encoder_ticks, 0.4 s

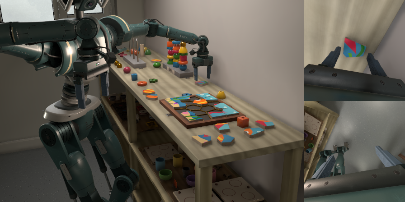R joints -8 110 20 113 -68 92 -152, 357 -394 260, 0 0 -100, 0 -100 0, 110. L joints 69 87 -85 67 -84 74 -61, 348 660 44, 1 0 -100, 64 77 0, 72. Torso joints 430. Base. Camera 962 -1209 597, -42 84 -33, 90 44 -3
1953,3294,2277,3332,1276,3099,322,110,2829,3040,1079,2809,1093,2891,1352,72,430,0,0,2048

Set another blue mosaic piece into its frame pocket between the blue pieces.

1953,3294,2277,3332,1276,3099,322,110,2818,3034,1073,2802,1100,2875,1349,72,430,0,0,2048
